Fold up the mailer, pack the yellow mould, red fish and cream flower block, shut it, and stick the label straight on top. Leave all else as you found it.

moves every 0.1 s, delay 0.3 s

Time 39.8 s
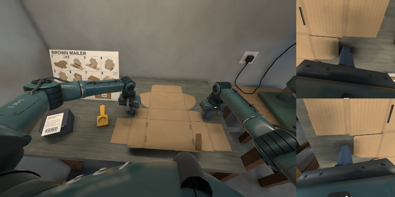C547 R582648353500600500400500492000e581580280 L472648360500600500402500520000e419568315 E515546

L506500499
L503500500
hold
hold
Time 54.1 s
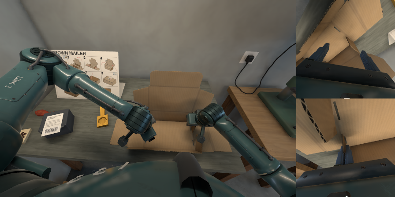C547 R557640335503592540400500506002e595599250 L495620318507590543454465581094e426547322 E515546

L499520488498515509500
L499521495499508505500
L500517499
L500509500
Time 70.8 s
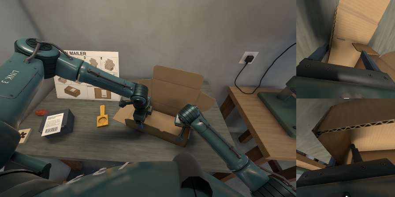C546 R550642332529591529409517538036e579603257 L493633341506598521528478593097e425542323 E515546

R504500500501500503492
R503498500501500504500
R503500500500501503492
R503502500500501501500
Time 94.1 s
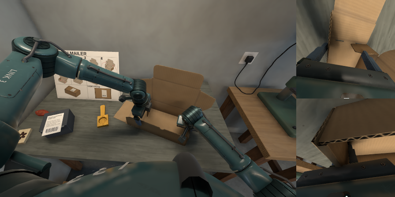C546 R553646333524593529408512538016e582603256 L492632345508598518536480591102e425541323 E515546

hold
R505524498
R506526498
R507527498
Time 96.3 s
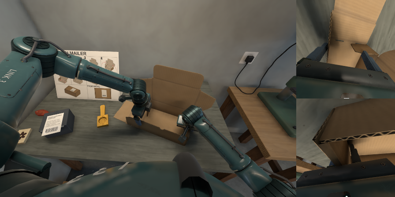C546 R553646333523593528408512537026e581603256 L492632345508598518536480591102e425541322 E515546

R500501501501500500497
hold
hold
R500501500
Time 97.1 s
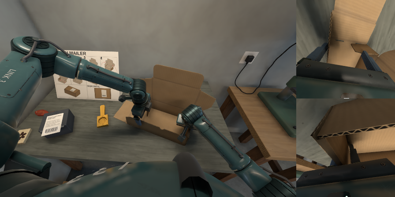C547 R552644334524592530408512538023e581603256 L492632345508598518536480591102e424541322 E515546

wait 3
R498503502501500507497 L497498495498500501497
R496504503501500512484 L495490492498499501489
R498503502501500509500 L494486494498496501500
L493487498498492500484
R500503500 L490488499497482500500
L487488497496472499479e492493497
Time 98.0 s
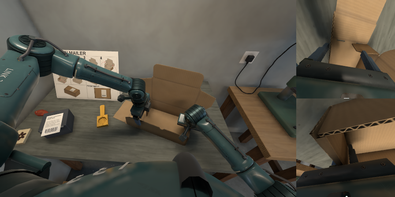C547 R551645334516594531408503538013e582603254 L491630343507598517536481591092e423539321 E515546

L486490493496468498500
L485494489496468499480
L486497486496468499500
L486499485496467499481
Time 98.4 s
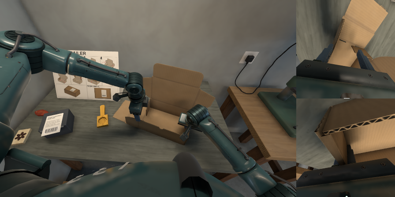C547 R551645334513594532408500538009e582604253 L486624342504599515510485598068e419536320 E515546

L486501484496467499500e488502495
L487503485496468498480e490502495
Re503498500 L488508487496468498500e490504495
L490513489496468499482
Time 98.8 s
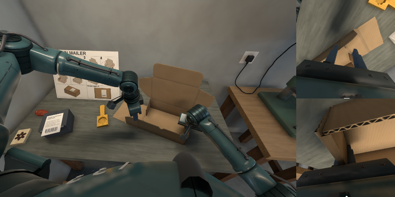C547 R551645334513594532408500538009e582604253 L480622336500600509461491591039e413536318 E515546

L493517493496469499500
L497519497497472499489
L499519499499483499500
L500519500
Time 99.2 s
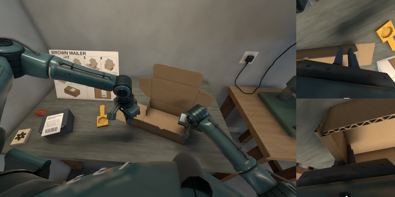C547 R551645334513594532408500538009e583603254 L475625330499600503421498562011e409539316 E515546

L500517500500499500500
L500514501
L499518504e507505503
L498523506e508508503
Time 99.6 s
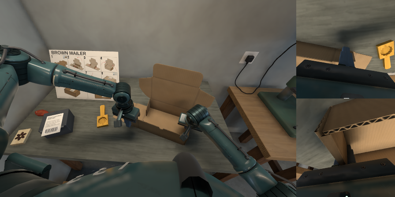C547 R551645334513594532408500538009e583603254 L474634329500600500408500538000e409544316 E515546

L499515509
L499505513
L502500520
L506500526
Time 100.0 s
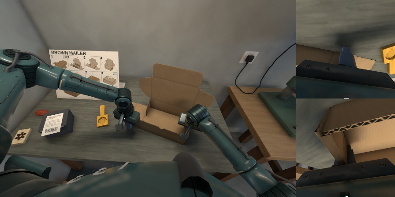C547 R551645334513594532408500538009e583603254 L473642330500600500408500538000e411547317 E515546

L512500526
L518500523
L525500517
L530500511
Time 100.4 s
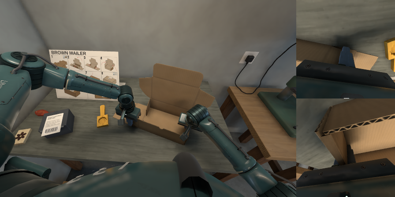C547 R552645334514594531408500539009e583603254 L474643339500600500408500538000e414549318 E515546

L531500503e528501507
L529500496
L526500489
L522500482
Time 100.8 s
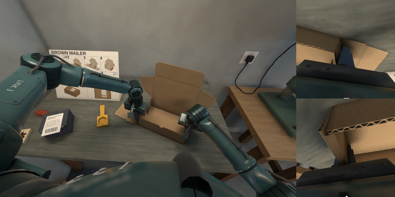C547 R552645334514594531408501539010e583603254 L484643346500600500408500538000e425551321 E515546

L516500478
L511500476
L505501480
L501501487
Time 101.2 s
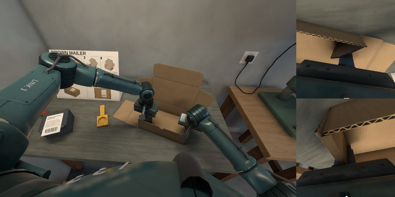C547 R552645334513594531408500538009e583603254 L496643342500600500408500538000e434551323 E515546

L500500494
L500500497
hold
hold
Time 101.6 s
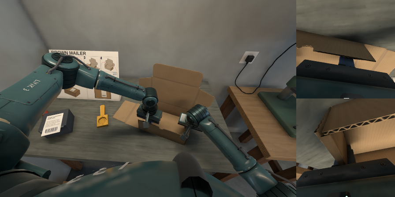C547 R551645334513594532407500538009e583603254 L499643334500600500408500538000e434552323 E515546

hold
L500500502
L499500511
L496500522e500499500
L489501527e497497500
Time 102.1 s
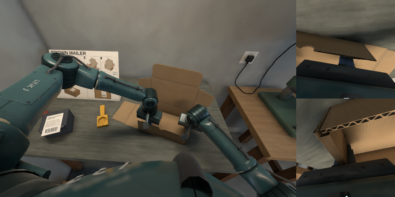C547 R551645334513594532407500537009e583603254 L499643333500600500408500538000e434552323 E515546

L484500525
L488500516
hold
hold
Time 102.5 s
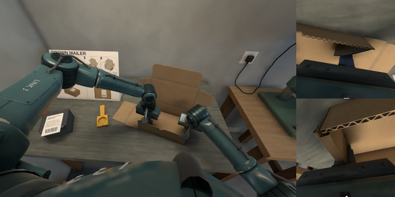C547 R551645334513594532407500537009e583603254 L496643341500600500408500538000e434551323 E515546

L500500500
L498500501
L488500505500501500500
L477500510500502500500
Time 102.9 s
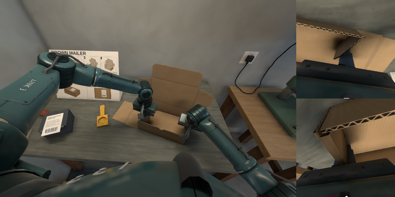C547 R551645334513594532407500537009e583603254 L493643345500600500408500538000e432551323 E515546

L468501516500503500500
L464501520500504500500
L463502524500504500500e481498495
L464503526500503500500e486499496
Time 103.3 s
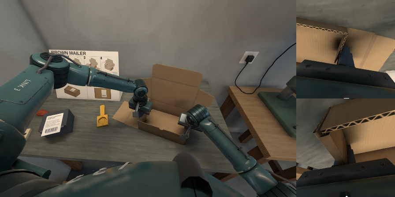C547 R551645334513594532407500538009e583603254 L486643348500600500408500540000e428551322 E515546

L465502528500503500500
L465502527500503500500
L464502527500503500500
L466502526500504500500
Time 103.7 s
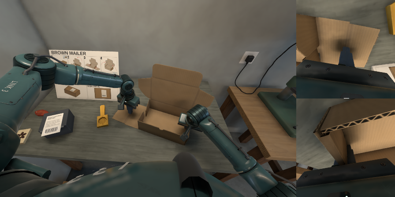C547 R551645334513594532407500538009e583603254 L469644358500600500411500545000e419551320 E515546

L471502522
L479502516501502501500
L489506509
L497509503e505503502
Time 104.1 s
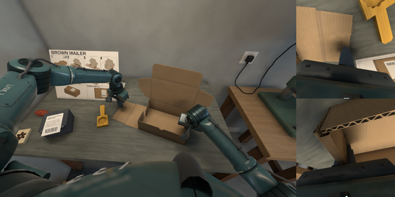C547 R551645334513594532407500538009e583603254 L454645370501600500413501550000e415553318 E515546

L501509500500500500500
L501507501
L500504500
L500503500
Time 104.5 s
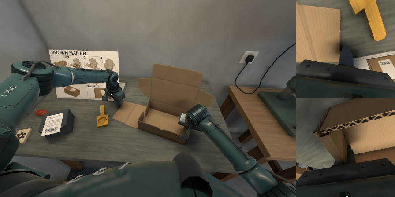C547 R551645334513594532407500538009e583603254 L450647373500600500414500551000e416555318 E515546

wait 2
L499502495500498500500
L499501491500497500500
L502500491
L505500494
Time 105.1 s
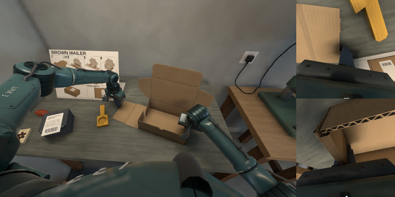C547 R551645334513594532407500538009e583603254 L450648373500600500414500551000e417555318 E515546

hold
L502500500
L503500500
hold
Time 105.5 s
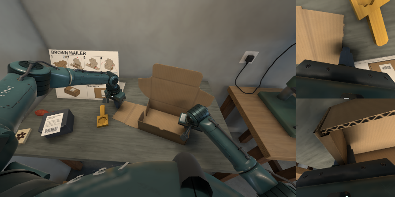C547 R551645334513594532407500538009e583603254 L450648370500600500413500549000e415554317 E515546

hold
L502497499502500497500
L503494499504500493500
L504491499505500486500
L506489498505498479500
L508486496500489479500
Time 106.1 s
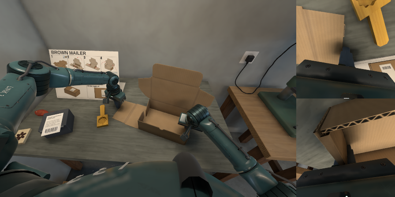C547 R551645334513594532407500538009e583603254 L451648370501600502412500548000e413554317 E515546

L510485495493483483500e486498491
L515484494489489486500
L518485494489498488500
L520489493490503492500
